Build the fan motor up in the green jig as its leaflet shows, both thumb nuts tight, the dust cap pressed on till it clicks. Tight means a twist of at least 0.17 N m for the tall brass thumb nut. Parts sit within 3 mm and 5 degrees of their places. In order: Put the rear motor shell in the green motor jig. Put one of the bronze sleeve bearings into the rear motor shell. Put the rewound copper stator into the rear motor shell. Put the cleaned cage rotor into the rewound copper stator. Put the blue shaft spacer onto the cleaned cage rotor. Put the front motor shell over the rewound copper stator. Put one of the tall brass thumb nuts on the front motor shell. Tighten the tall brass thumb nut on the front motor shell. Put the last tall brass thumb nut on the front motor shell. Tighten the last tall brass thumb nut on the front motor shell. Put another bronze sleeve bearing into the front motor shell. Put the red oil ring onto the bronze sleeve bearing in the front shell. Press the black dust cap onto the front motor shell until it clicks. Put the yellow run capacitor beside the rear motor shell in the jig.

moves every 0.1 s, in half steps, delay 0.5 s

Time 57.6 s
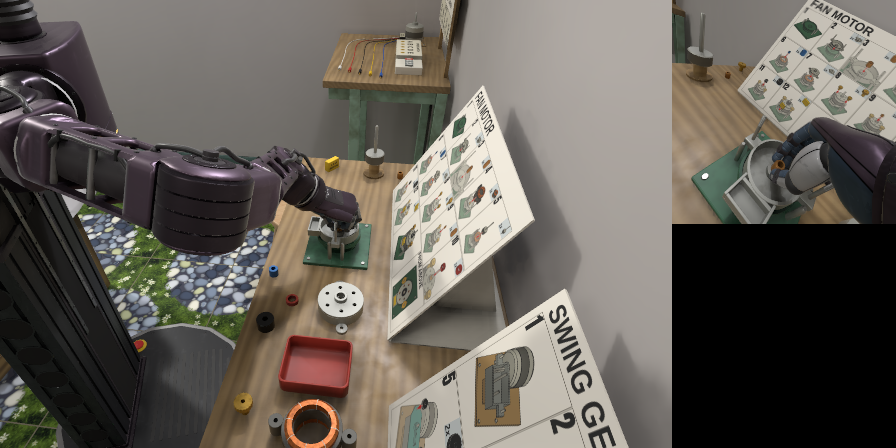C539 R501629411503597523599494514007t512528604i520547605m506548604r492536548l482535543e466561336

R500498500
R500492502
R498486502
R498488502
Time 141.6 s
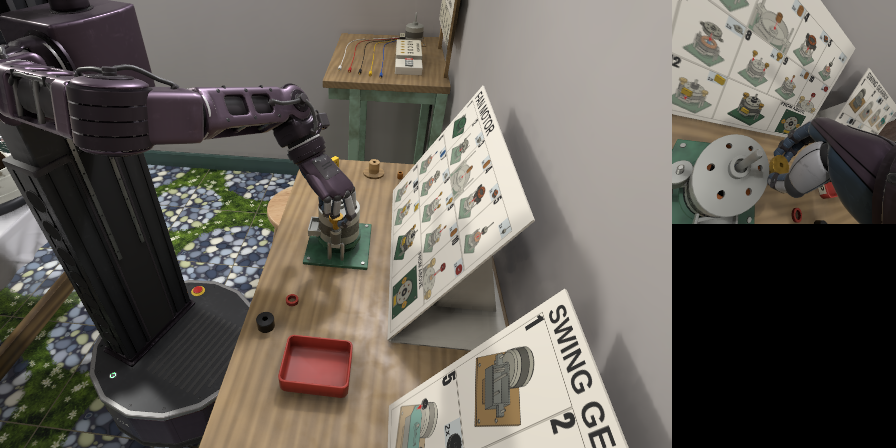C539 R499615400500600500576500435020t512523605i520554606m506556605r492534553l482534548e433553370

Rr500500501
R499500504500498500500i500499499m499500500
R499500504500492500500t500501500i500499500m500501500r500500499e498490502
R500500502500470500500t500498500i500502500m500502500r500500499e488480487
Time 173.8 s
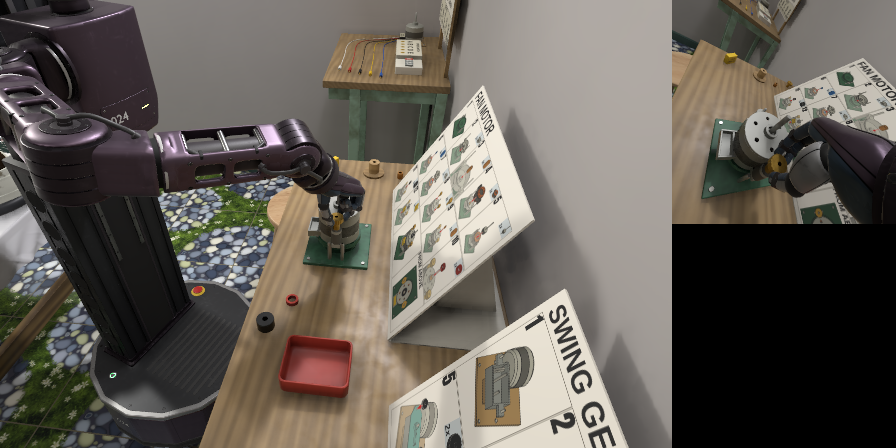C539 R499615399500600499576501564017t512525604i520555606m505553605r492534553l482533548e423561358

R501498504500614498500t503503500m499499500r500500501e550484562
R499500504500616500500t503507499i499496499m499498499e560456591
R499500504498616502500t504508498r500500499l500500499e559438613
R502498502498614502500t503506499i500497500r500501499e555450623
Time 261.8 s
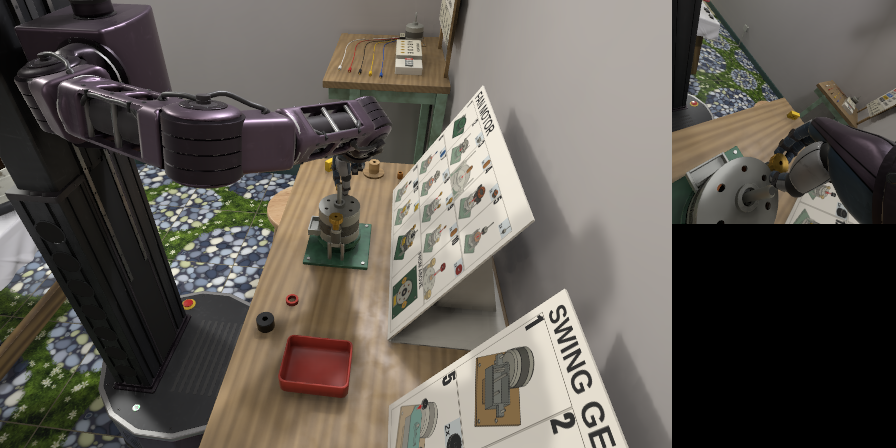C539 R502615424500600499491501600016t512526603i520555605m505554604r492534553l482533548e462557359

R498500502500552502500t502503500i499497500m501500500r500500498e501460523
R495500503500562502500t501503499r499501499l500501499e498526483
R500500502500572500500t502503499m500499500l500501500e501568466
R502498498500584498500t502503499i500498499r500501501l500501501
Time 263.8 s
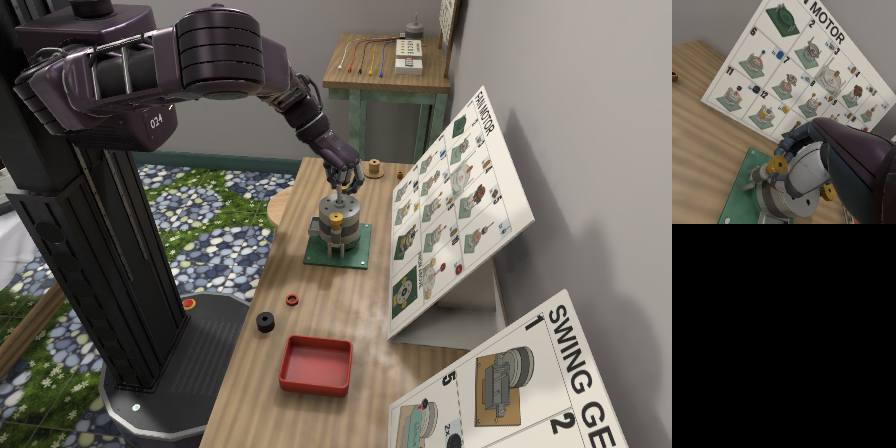C539 R502615424500600500593500464018t513524604i521554605m505554605r492536547l482535543e466538375

R497500503500498500500m500501500l500498504
R498500502500466500500
R500500502500422500500r500500502
R498498500500392500500l501499502
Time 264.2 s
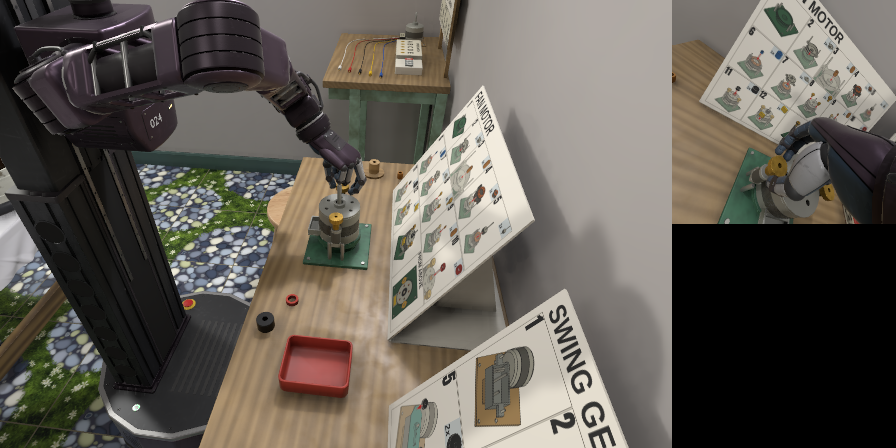C539 R502615424500600500593500463028t512519604i521559605m505559605r492535548l482535543e466536376

R496498501500384500500i499500500e455520414
R498498502500396500500r500500502
R500500502502414500500l500500501
R499498504502428500500l500500501
R497498503502436500500r500500502l500500501
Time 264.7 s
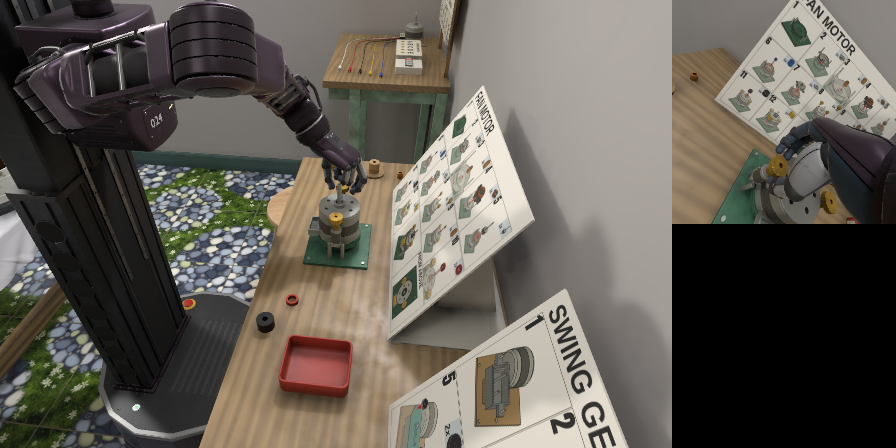C539 R502615424500600500597500478030t512518604i521561605m505560605r492535550l481533547e464536370

R502498502500448498500
R506496501500458498500l500501501
R502498502500462500500r500499501
R496500499500464500500
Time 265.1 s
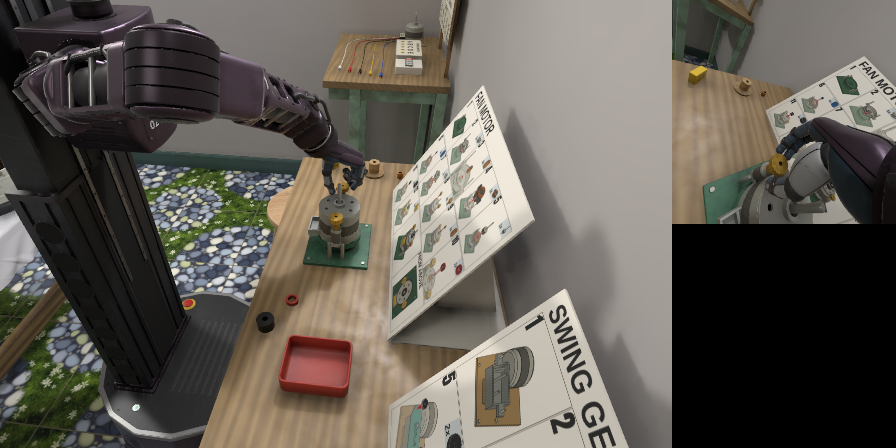C539 R502615424499600499584501555030t512518604i520561605m505561605r492535553l482532548e457537359

R498500500500464500500
R497500503500464500500
R499500504500446500500
R498500502500416500500e521566509
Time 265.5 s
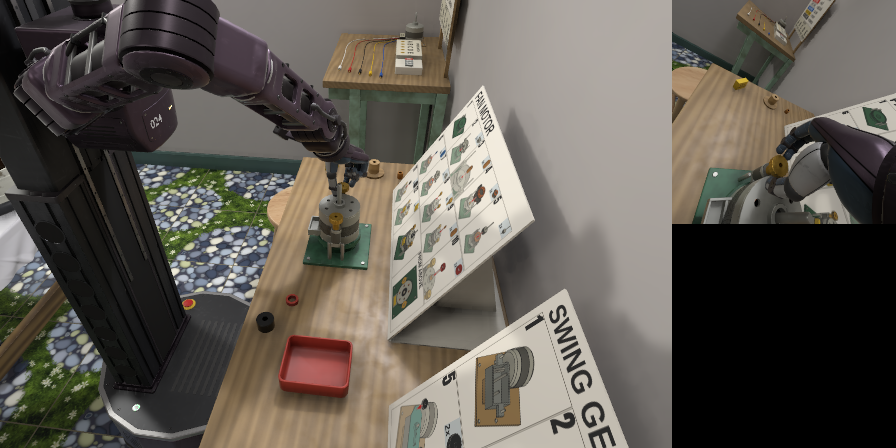C539 R502615424500600499560501580030t513518604i520561605m505561605r492535554l482532549e457531363

R498500500500392500500
R499500504500382500500
R499500506500404500500e540532560
R499498506500450500500
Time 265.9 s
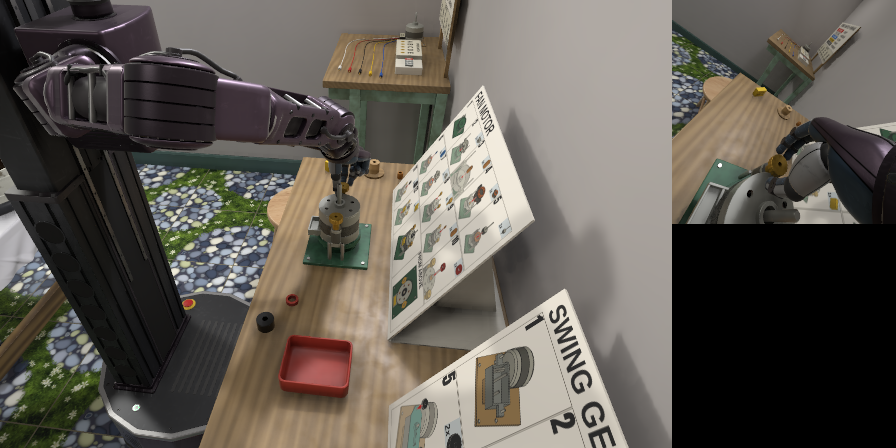C539 R502615424500600500535500594030t513518604i520561605m505561605r492534555l482533550e457545355

R498498502500484500500
hold
hold
R500500502498502500500t500505500i500496500m500496500
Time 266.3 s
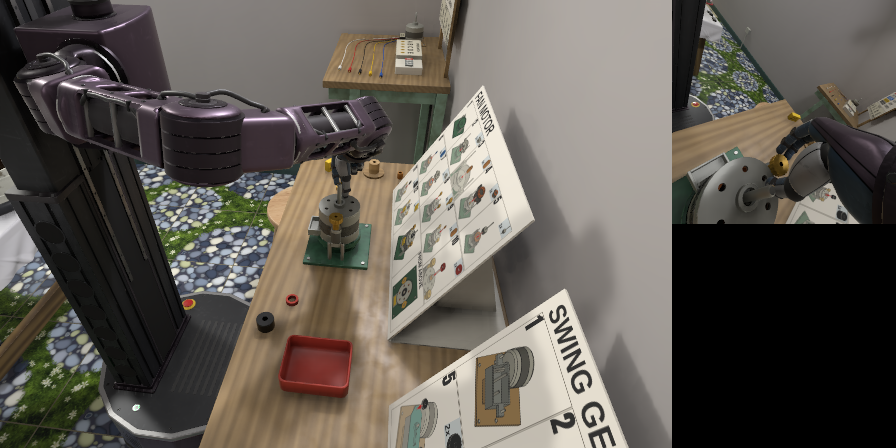C539 R502615424500600500470500595030t513518604i520561605m505561605r492534555l482533550e463557361

R499500504498504500500
R500500502498508500500t500505500i500496500m500496500
R498498502500516500500t500503499i500499500m500499500
R498498502500550498500t501516495i499493498m499493497r500500499l500500499e476484462
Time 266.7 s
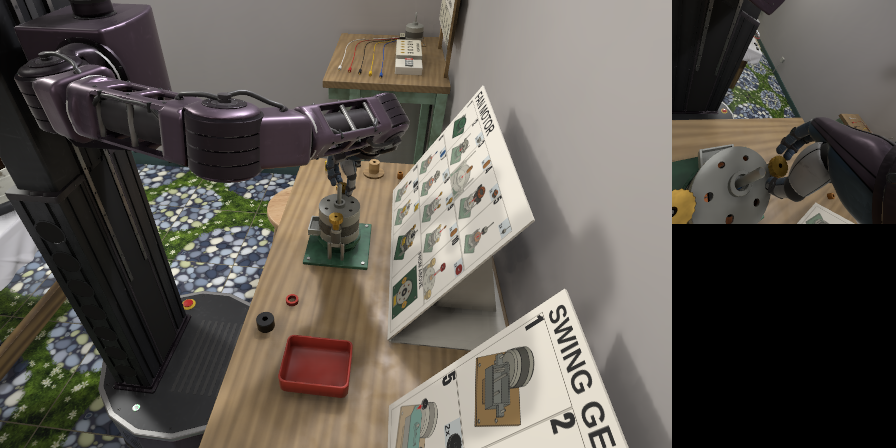C539 R502615424499600501449499586030t513518604i520561605m505561605r492534555l482533550e466559365

R500500502498588498500t503528488i498486495m499487494r500500497l500500498
R498498502500610500500t504533484i498483494m499484493l501500498e457450445
R497498503500608500500t506533483i498482493l501500498
R497498503500586498500t507531485m500487495r500500498l501501498
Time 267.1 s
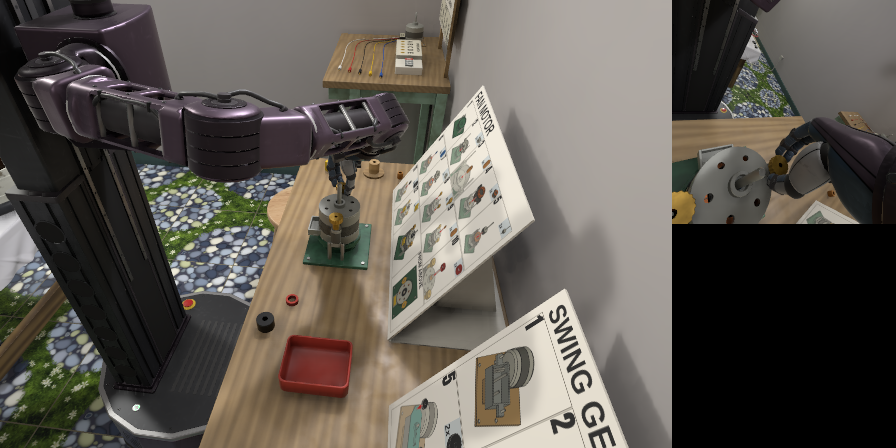C539 R502615424499600500451500587022t513522604i520557605m505557605r492534555l482533550e466559365

R497496503502558498500t507527488i498485495m500489496r500500498l500500498e488434508
R499498504502542500500t507523491i498489497m500492497r500500498l500500498
R499498504500538500500t506517494i498492498m500495498r500500498l500500498
R499498504498536500500t505511497i498495499m501498499r499500498e503424552
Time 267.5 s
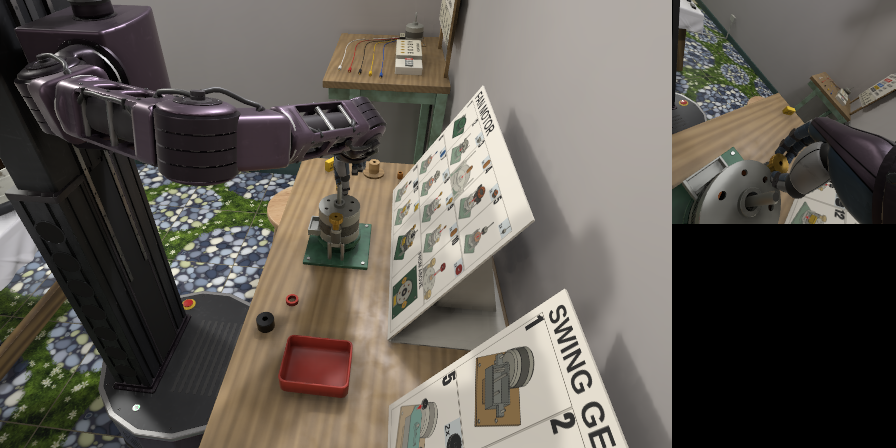C539 R502615424500600499500501600015t511526603i520555605m504553603r492534553l482533548e460553357

R497498503498536500500t504507498i499496499m501500500r499500498l500500498e502440546
R495500505498546502500t504505499i499497499m501501500r500501498l500501498e499502496
R497500505500566500500t504503499i499498499r500501499l500501499e499562457
R502498502500584498500t504507499i499496499m500498500r500502500e507584461
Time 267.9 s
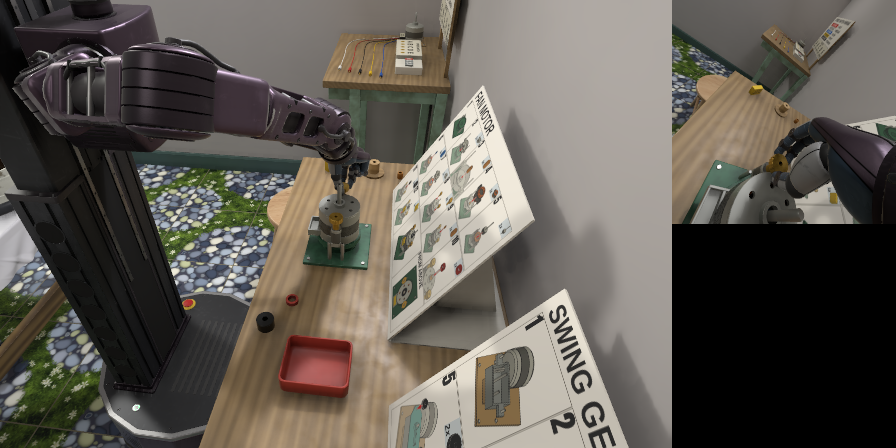C539 R502615424500600500543500590015t510526603i521555605m504553604r492534551l482534546e457540357

R502498500498600498500t505513496i499493498m500495498
R502498502498610498500t504521492i499489496m499491496
R501498504498614498500t503522491i499488496m500491496r500500499e545500573
R501498504498612498500t503523491i498487496m500491497e545462604
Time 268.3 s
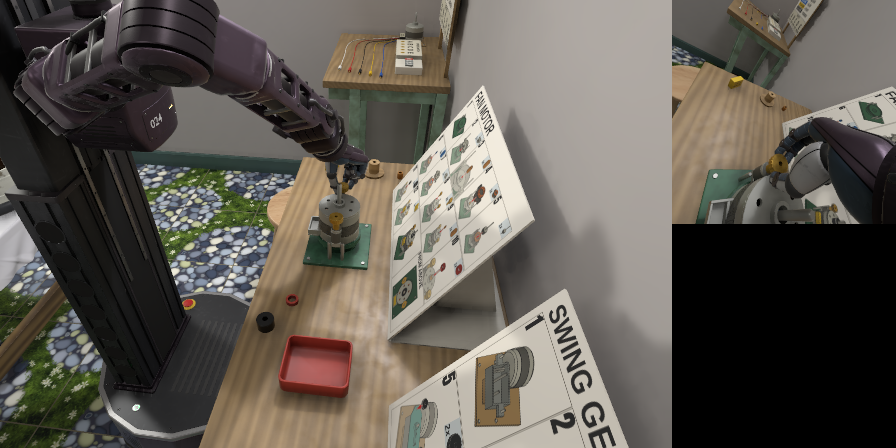C539 R501615424499600499568501573018t511525604i520555605m505555604r492534548l482534544e457530363

R503496503497576497500
R503496503496534499500t505521492i498488497e511480541
Rt506518494i499491498m499493498
Rt505514495i499493498m500495498r500501499l500501499
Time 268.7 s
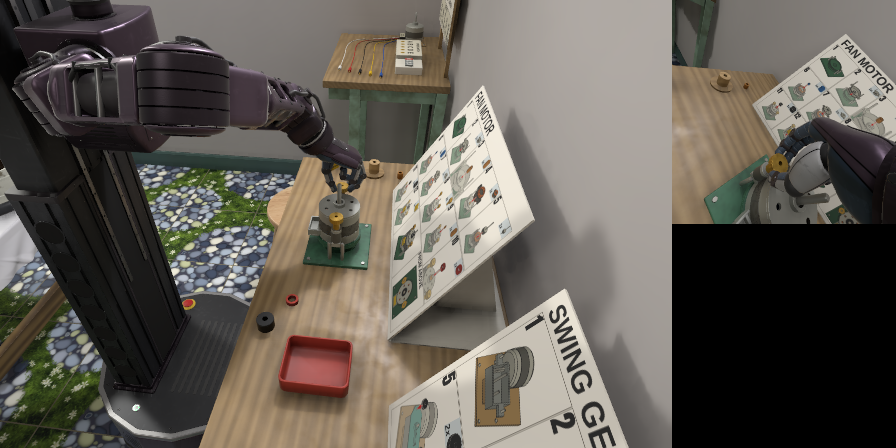C539 R501615424499600500599501517017t513525604i520555605m505554604r492536548l482535543e460543361

Rt504510497i499495498m500498499
R502498502498498500500t501506498i500497499m500499499
R502498502498492500500t500501500i500499500m500499500r500499501l500499501
R502498500500470500500t500499500i500502500m500502500
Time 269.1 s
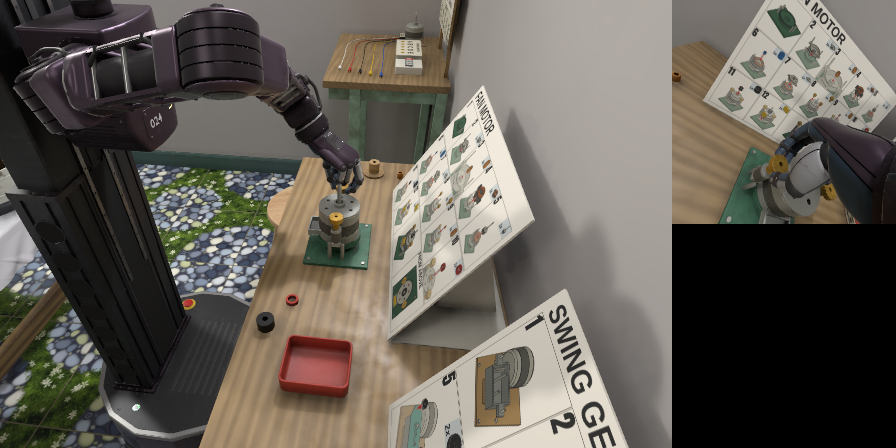C539 R502615424500600500593500464016t511525604i519554605m505554604r492536547l482535543e466537375

R502498502500432500500t500497500i500504500m500504500e475496447
R500500502500400500500t500495500i500506500m500506500r500500501l500500501
R498500500500386500500i500504501r500499504l501498502e457520417
R498500500500394500500i500502500m500503501r500499503l501499505e461526426
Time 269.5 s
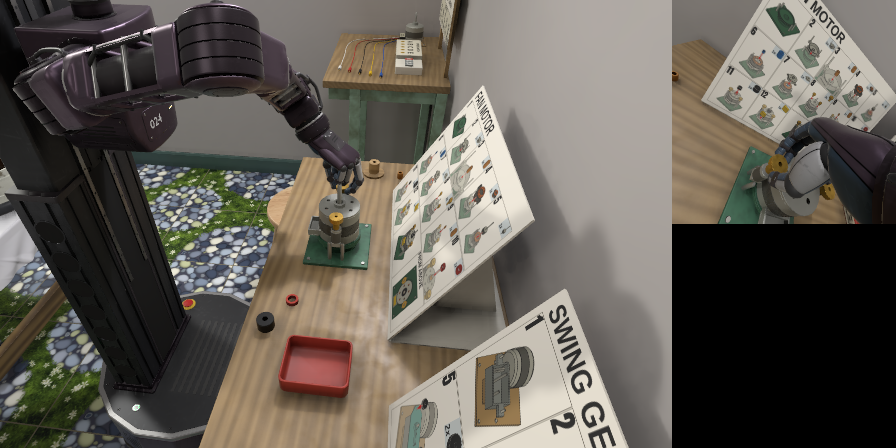C539 R502615424500600500593500464018t513524604i520555605m505554604r492537547l482536542e466537375

R498498500500414498500t500499500r500498503l500500503
R500498502500430500500r500498503l500500502
R497500503502438500500l500500501
R500498502502444500500r500500502e500472516
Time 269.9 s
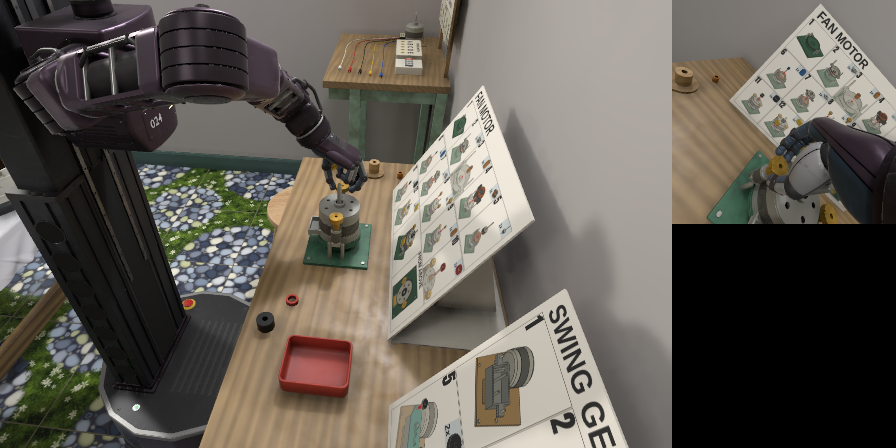C539 R502615424499600500600501505025t513520604i520559605m505558604r492535548l481535544e462537367

R502498500500448498500l500500501
R502498502500450498500l500500501
R498500502500452500500r500501501l500500501
R498500502500450500500
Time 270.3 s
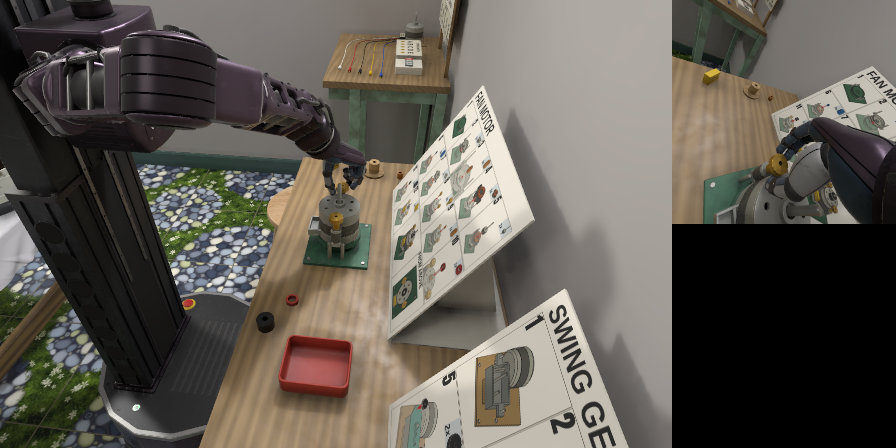C539 R502615424500600499578501563030t513518604i520561605m505561605r492533552l482534547e457538358

R500500502498432500500l501499501
R500500502500406500500r500500501e527568518
R500500502500388502500
R499500504502386500500
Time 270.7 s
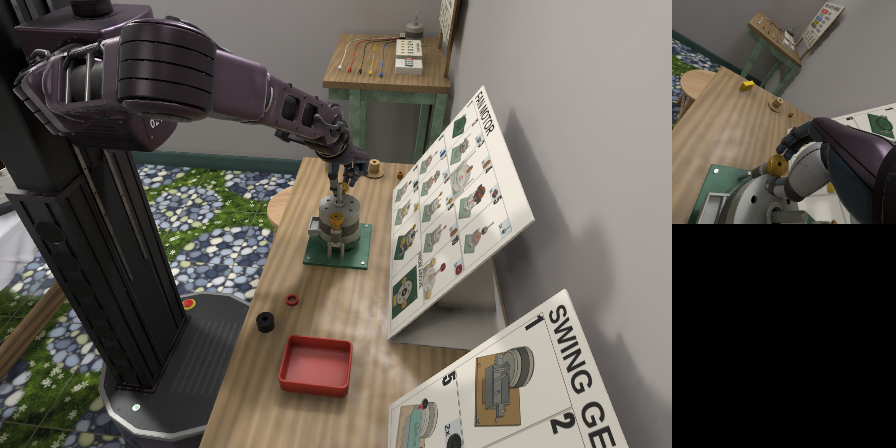C539 R502615424500600500550500587031t513518604i520561605m505561605r492533554l482533549e457539357

R497500505500416500500
R497498503500458500500
R498498502
hold
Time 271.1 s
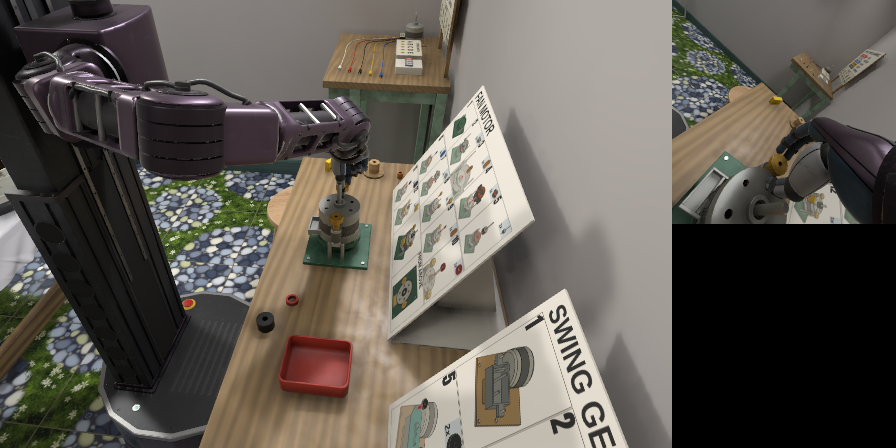C539 R502615424500600499505501600031t513518604i520561605m505561605r492534555l482533550e459553356

hold
R500500502498502500500t500505500i500496500m500495500
R500500502498504500500
R498500502500508500500i500496500m500495500
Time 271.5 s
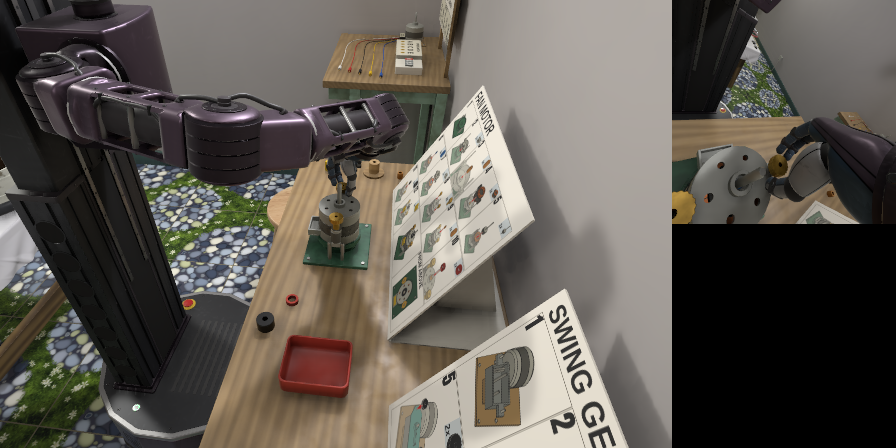C539 R502615424500600501449499586031t513518604i520561605m505561605r492534556l483532550e466560365

R498498502500516500500t500501500i500501500m500499500e492488488
R498498502500550500500t501509498i500496499m500495498r500500499l500501499
R500500502498588498500t502521492i499490497m500489495r500500497l500500498
R498500502498610498500t504532485i498483494m499484492e454456441
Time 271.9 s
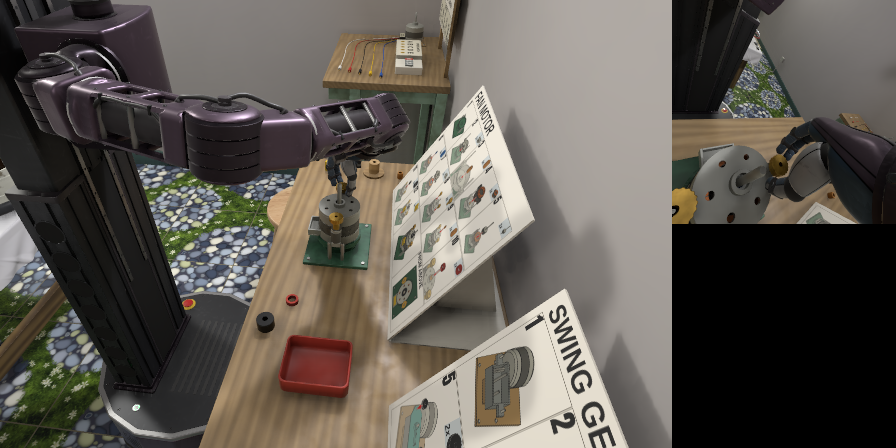C539 R502615424500600500449500586030t513518604i520561605m505561605r492534556l483532550e466560365

R498498502500608498500t505531485m499484493l500500498e463428465
R497498503502588500500t505529487i498484495r500500498l501500498
R497496503502566500500t504526488i498485495m500487494r500500498
R497498503500552500500t503523491i498488497m500490496r500500498l501500498
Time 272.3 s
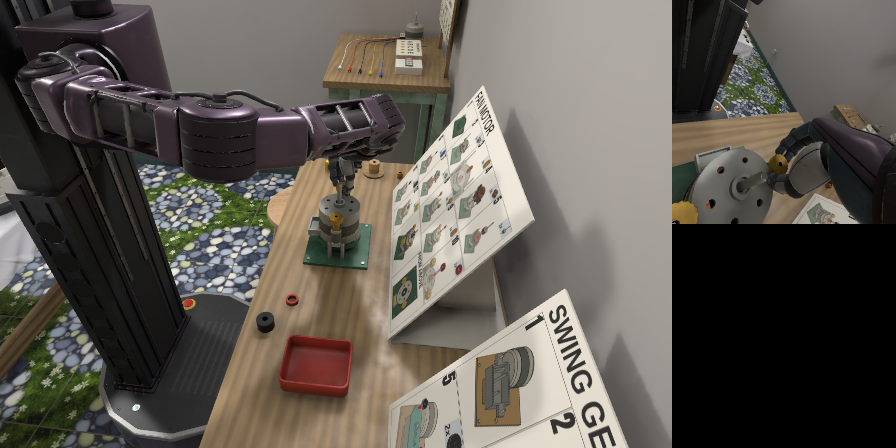C539 R502615424500600500463500593020t513523604i520557605m505555605r492534555l482533550e464558362

R497498503500548500500t503517494i498492498m501493498r500500498l500500498e501420543
R495498503500550500500t502511497i499495499m501496499r500500498e500452527
R495500505500560502500t502507498i500496499m501497499r500500498l500500498e499522485
R497500503500572500500t502505499i500497499m500498499r499501498l500501499e501568466
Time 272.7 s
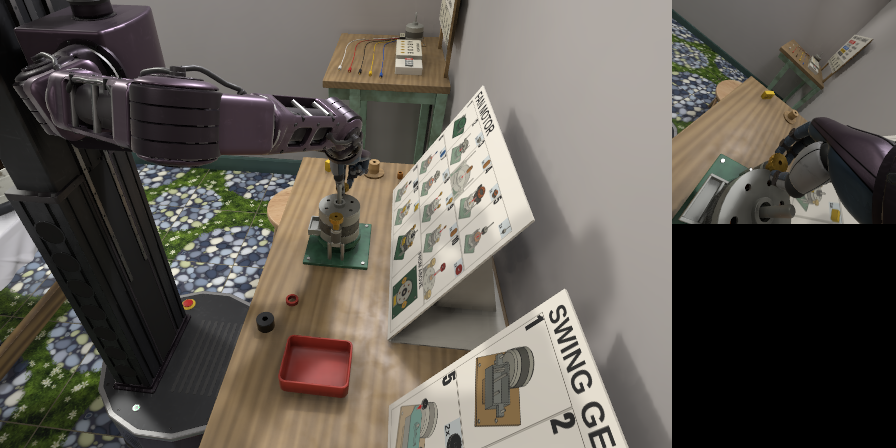C539 R502615424500600499527501596015t512527603i520555604m504553604r492533553l482533548e457546355

R500498502500582498500t504504499i500499499m500498499r499501499
R500498502498596498500t504503500i499499500r499502500l500501500
R501498504498610498500t503507498i499496499m500496498e540518550
R501500504500616500500t503513497i499493499m500494498l500501500e547480586
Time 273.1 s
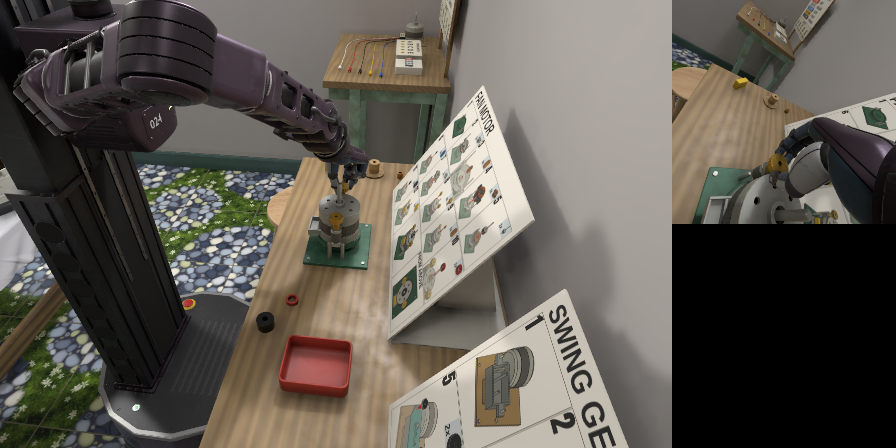C539 R502615424500600499564501577017t512525604i519555605m505554605r492533550l483533545e457533361

R499498504500608500500t503516495i499493498m500493498r500501499e540452605
R500498502498568498500t504517495l500501499
R500498502497528497500t504515495e509482535
Rt505512497i500496499m500495498
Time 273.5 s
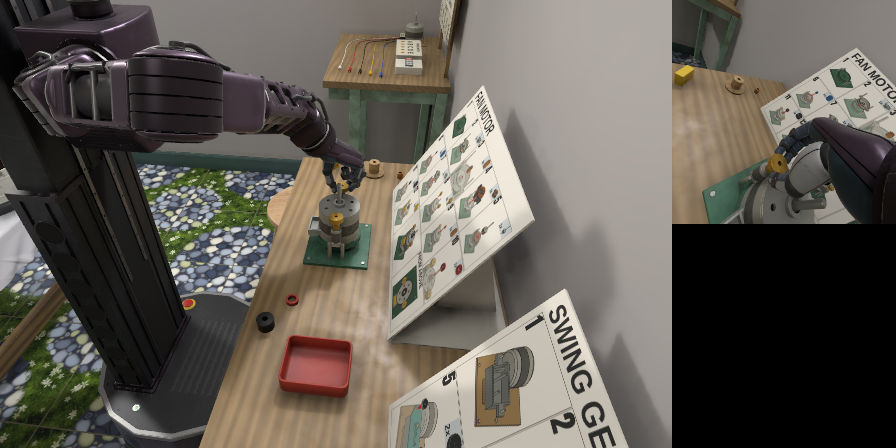C539 R502615424499600500595501532019t512524604i520556605m505554605r491534548l482534544e459543358

Rt504510498m500497499r500501499
Rt503508498i500497499
R502498502500498502500t501504499i499499500m500499500r500500499
R502500502500492502500t499500500i499500500m500501500r500499501
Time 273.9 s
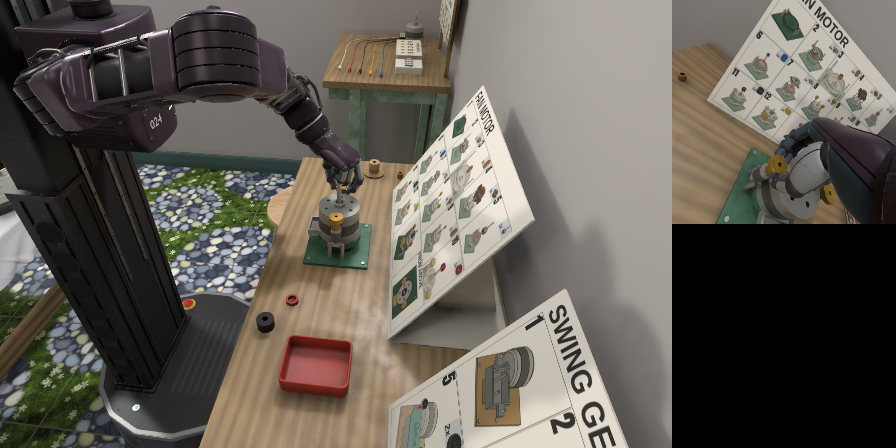C539 R502615424500600501594500466017t511524604i519554605m505553605r491536548l482535544e466538374

R502500502500462500500t500498500i500502500m500502500
R500500502500422500500t500497500i500504500m500505500e472498443
R498500502502396500500t500497500i500505500e460506420
R496498501502386500500i500502500e457522417
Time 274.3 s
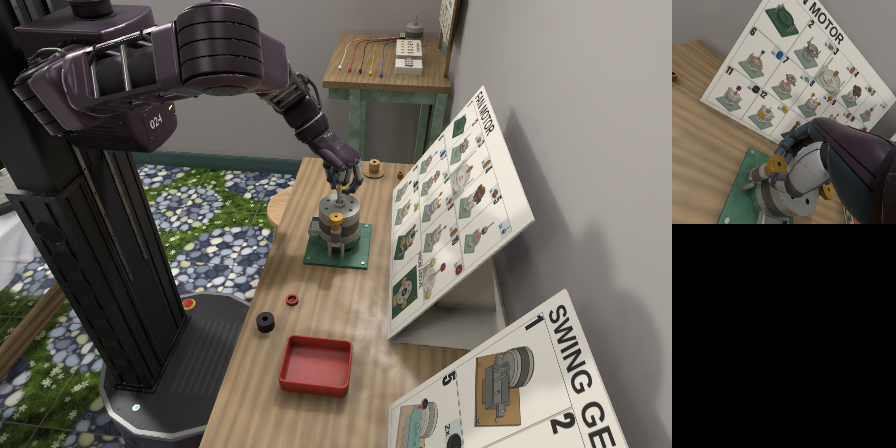C539 R502615424500600500593499464018t512524604i520555605m505553605r492536547l482535543e466537375

R498500500500396500500t500499500i500501500m500503500r500500502l500499502e464524433
R500500502500418500500t501499500r500500503l500498503
R499500504500434500500i500501500r500499503l500498505
R497498503502440500500r500500502
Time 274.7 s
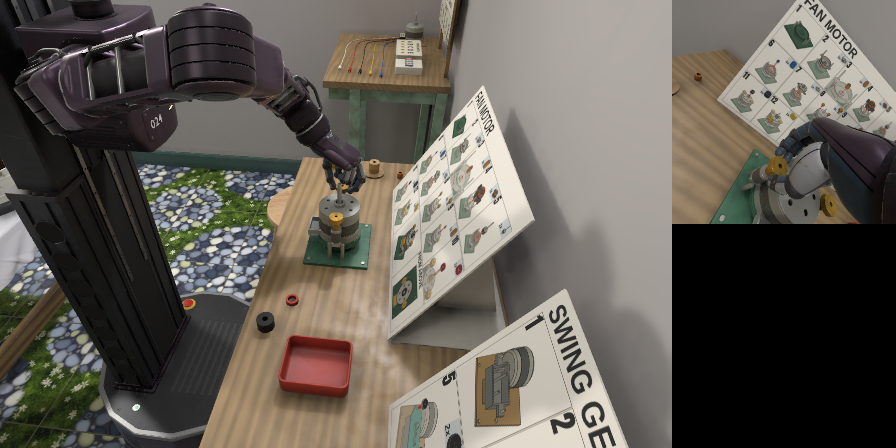C539 R502615424500600499599500489023t512521605i520557605m505555605r492535548l482535543e464537370

R500498500502444500500r500500502l501500503e499476512
R504498501500450498500r500500502
R500500502500452500500
R498500502500452500500r500500502l500500501
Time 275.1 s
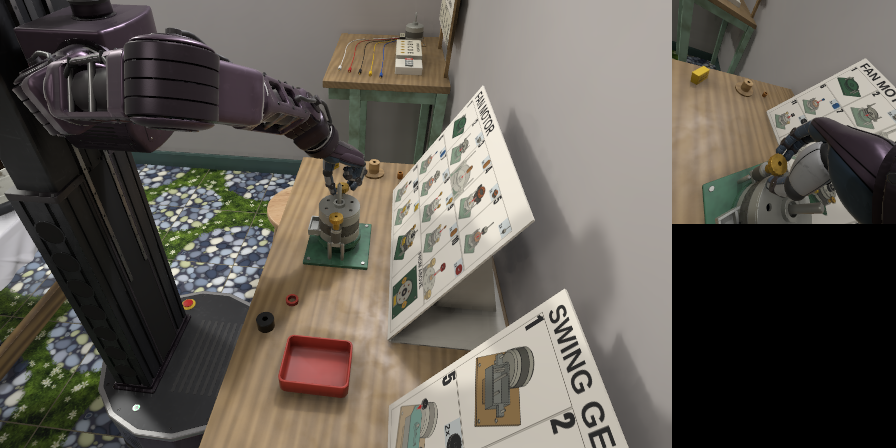C539 R502615424500600499583501556028t512519605i519559605m505560605r492535550l482534545e457539358

R498500502500448500500
R498500502500426500500
R498500502500402500500r500499501e530568523
R500500502500388500500
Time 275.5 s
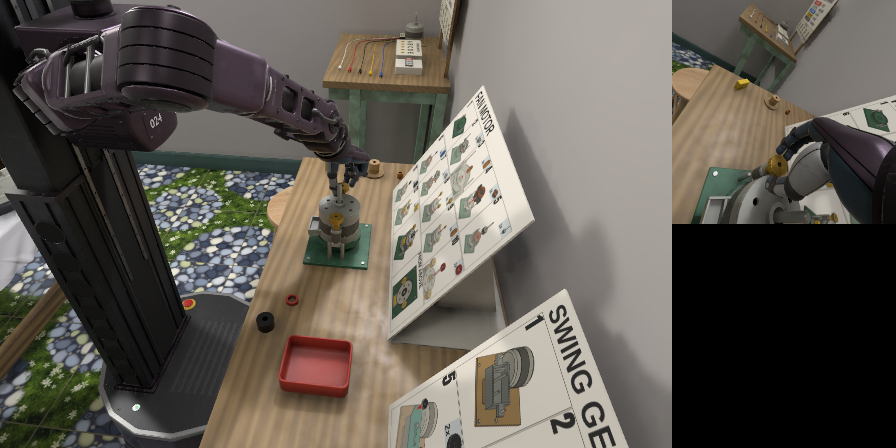C539 R502615424500600500555500583029t513518605i519560605m505560605r492535553l482533549e457536359

R499498504500388500500
R497498505500424500500
R497500503500466500500
hold
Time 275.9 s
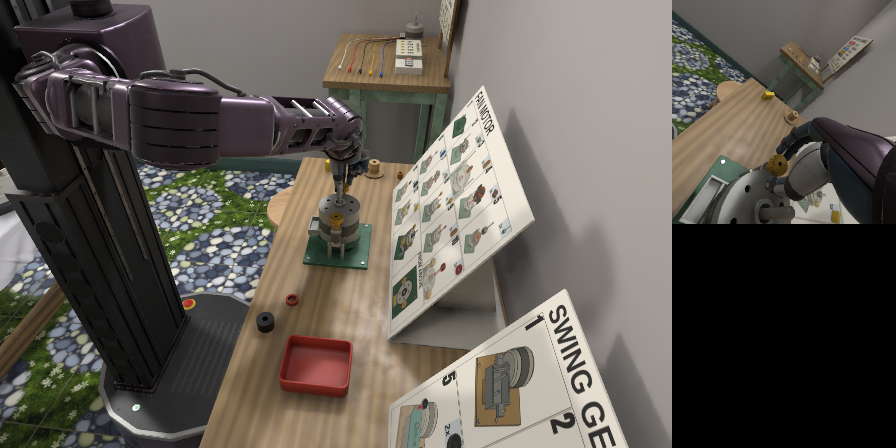C539 R502615424500600499519501598029t513518605i519560605m505560605r492535554l482533550e458551355

hold
hold
R499498504498502500500t500505500i500496500m500495500
R500498502500504500500
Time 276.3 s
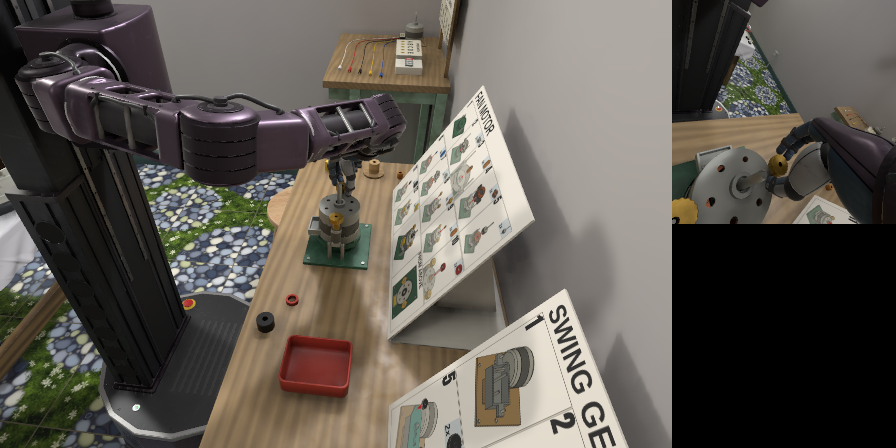C539 R502615424500600500455500590029t513518605i519560605m505560605r492534555l482533550e465560364

R500498502500508500500t500505500i500496500m500495500
R498500502500516500500t500504499i500499500m500498499e492490488
R498500502498550500500t501517495i499493498m500492497r500500498l500500499
R498500502498588500500t502519494i499492498m499491497l501500498
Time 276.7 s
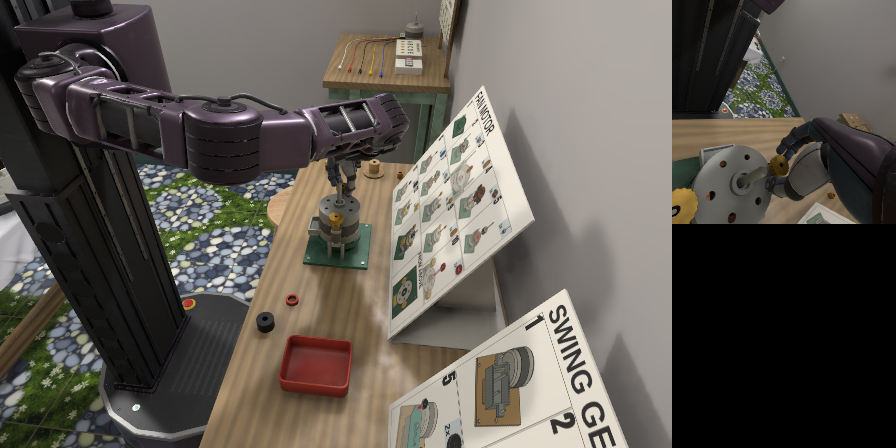C539 R502615424500600500449500586029t513518605i519560605m505560605r492534555l482533550e466560365

R498498502500610498500t502515495i499494498m499493497r500500497e455452443
R498498502500610498500t503515495i499493498l501500498
R497498503500588498500t503516495i499492498m500493497r500500498l500500498
R499498504502564498500t503516494m500492497r500500498l500500498
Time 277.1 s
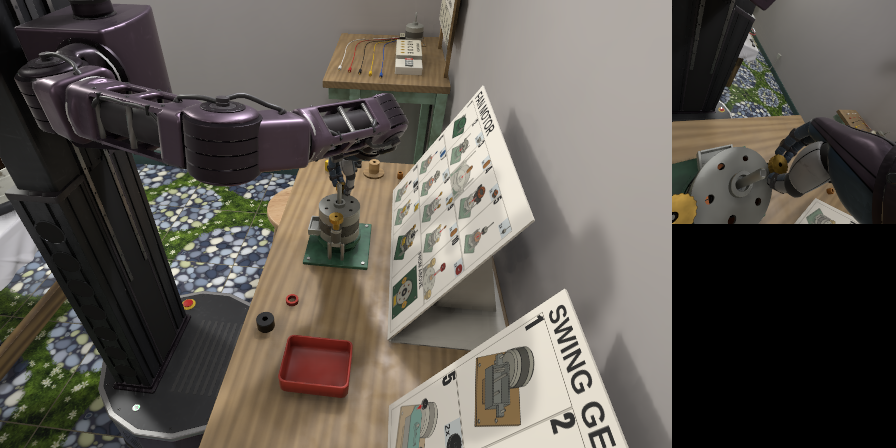C539 R502615424499600500452500588021t513523605i520556605m505556606r492534555l482533550e465559364

R499498504502552500500t503518494i499491498m500492497r500500498l500500498e497420530
R499498504500548500500t502516495i499492498m500494498r500500498e502418546
R497498503498548502500t502515495i499493498r500500498l500501498e501448531
R495500505500558502500t501511497i500495499m500497499r500500498e497516487
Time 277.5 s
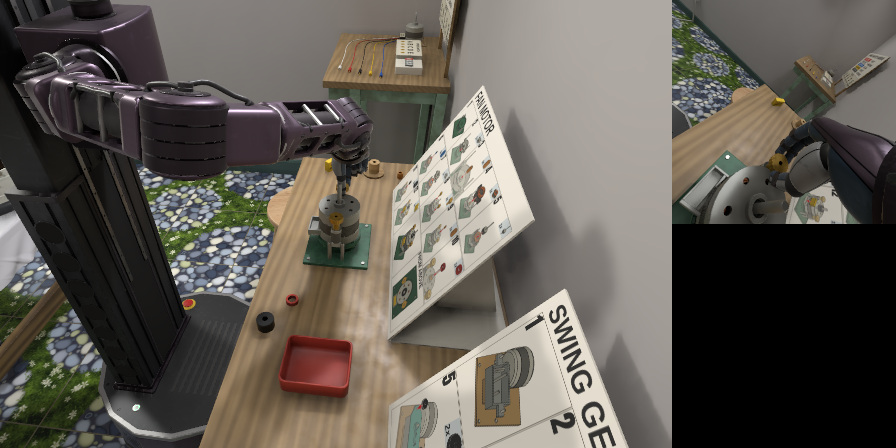C539 R502615424500600499520501598017t512526604i519556605m505554605r492534552l483533548e458550355

R497500503500570500500t502510497i500496499r500501498e500564463
R500498502500582498500t504509498i500497499m500497499l500501499
R502498502498594498500t504507498
R501498504498608498500r499501499l500501499e537518545
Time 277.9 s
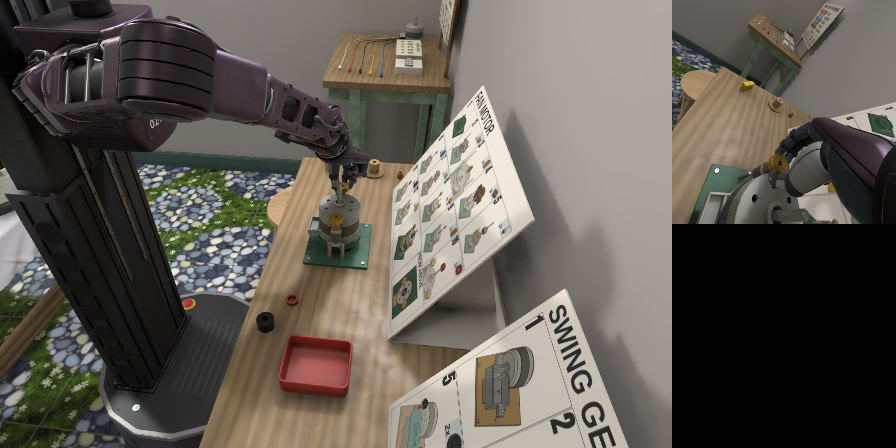C539 R502615424500600500557500582017t513525604i519555605m505554604r492534550l482533545e457535360

R501498504500616500500t503509498i499496499e545486582
R502498502500610500500t503512496i499495498m500495498e541454603
R500498502498574500500t503516495i499494498m500494498r500501500e525458579
R500498502497532497500
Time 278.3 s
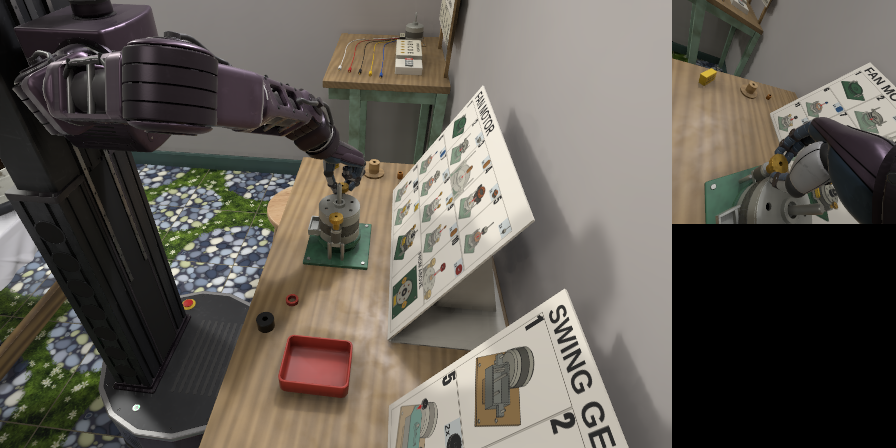C539 R502615424499600500587501549018t512525604i520556605m505555605r492534548l482534544e457541357

Rt504518494i499493498m500493497
Rt505518494
Rt504519494i499492498m500492497
Rt502510498i500496499m500496499
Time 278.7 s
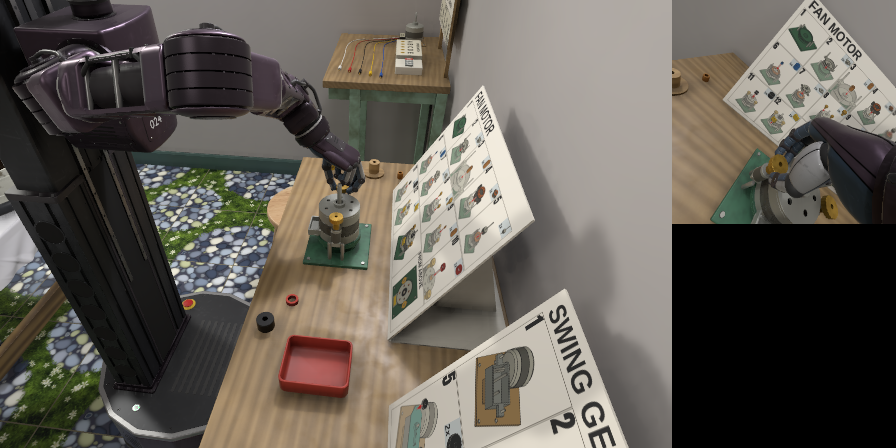C539 R502615424499600501597501477018t512524604i520555605m505554605r491535547l482535543e465539371

Rt499500500i500500499m500500501e499490506
R502498502t500498500i500502500m500502500
Rt500496500i500504500m500504500
hold
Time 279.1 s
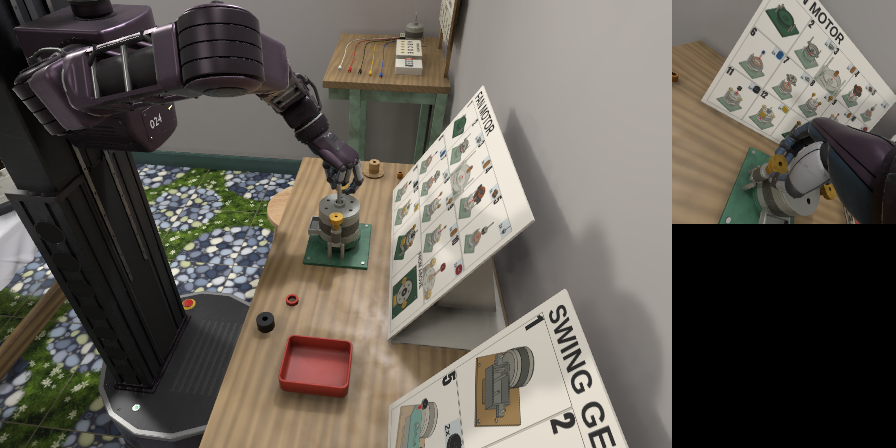C539 R502615424501600500593500464017t512525604i519555604m505554604r491536547l482535543e466537375

Ri500501500m500503500
hold
Rt500499500i500500501m500502500r500500501l500499503
R498500502500476502500t501498500i500502501m500502500r500498505l500499502
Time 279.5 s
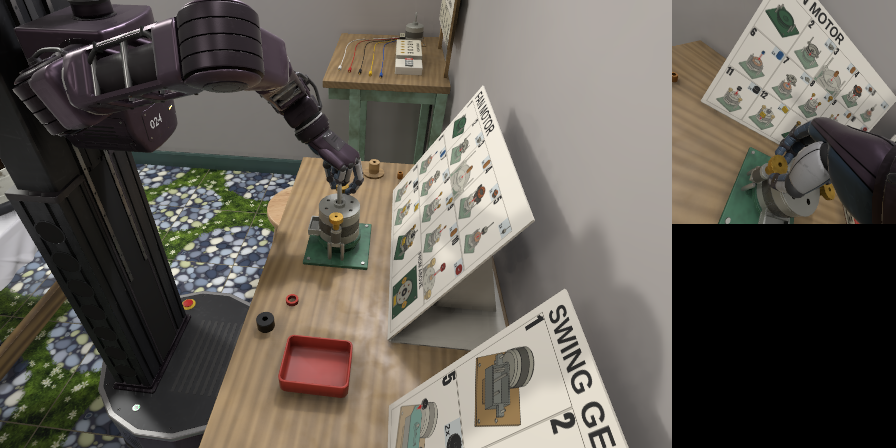C539 R502615424501600500593500464020t512523604i520556604m505554605r491536547l482535543e466536376

R500500502500432502500r500499504l501498505e477496448
R498498502500398500500l500500503e462510414
R496498499500382500500r500498503l500500503e455524406
R498500500502390500500r500498503e460530422
